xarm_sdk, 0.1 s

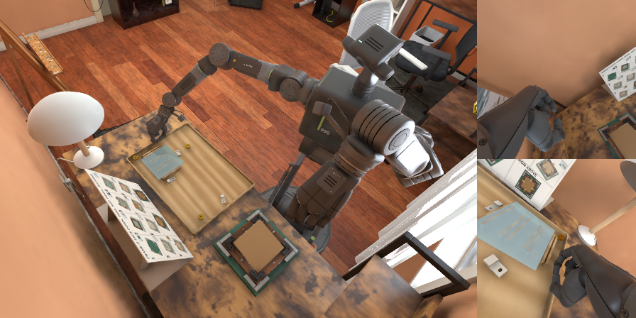R 311 -715 31, 1 0 -100, 97 -25 1, 0, tips 18 40 106, 22 50 107, 7 44 64, -10 43 57, -22 41 52. L 580 34 621, 0 0 -100, -97 25 0, 6, tips 17 -32 106, 18 -62 108, 6 -43 74, -10 -41 66, -22 -39 59. Base. Camera 893 36 1145, -52 -27 -81, -56 82 8
right.set_servo_cartesian([310.6, -715.3, 31.3, 179.5, -0.1, 75.4])
right.set_gripper_position(0)
right.move_thumb(18.2, 40.1, 105.8)
right.move_index(21.8, 50.3, 107.3)
right.move_middle(6.6, 44.4, 64.1)
right.move_ring(-9.8, 42.7, 56.8)
right.move_little(-21.6, 41.4, 51.9)
left.set_servo_cartesian([580.4, 34.1, 621.1, 180.0, 0.2, -104.4])
left.set_gripper_position(51)
left.move_thumb(17.2, -32.0, 106.1)
left.move_index(17.7, -62.1, 108.4)
left.move_middle(6.5, -43.4, 74.3)
left.move_ring(-9.7, -40.5, 66.3)
left.move_little(-21.7, -38.6, 59.3)
base.move(0.0, 0.0, 0.0)

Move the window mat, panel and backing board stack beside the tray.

right.set_servo_cartesian([310.5, -715.2, 47.4, 179.5, -0.2, 75.5])
right.move_thumb(18.8, 46.6, 102.0)
right.move_index(20.8, 44.4, 103.5)
right.move_middle(6.6, 45.3, 63.1)
right.move_ring(-9.8, 43.1, 55.9)
right.move_little(-21.5, 41.5, 51.1)
left.set_servo_cartesian([580.4, 34.0, 620.9, 180.0, 0.2, -104.4])
left.set_gripper_position(49)
left.move_thumb(16.8, -32.0, 106.6)
left.move_index(17.4, -61.8, 108.3)
left.move_middle(6.5, -43.4, 74.5)
left.move_ring(-9.7, -40.6, 66.2)
left.move_little(-21.5, -38.6, 59.3)
base.move(0.0, 0.1, 0.0)
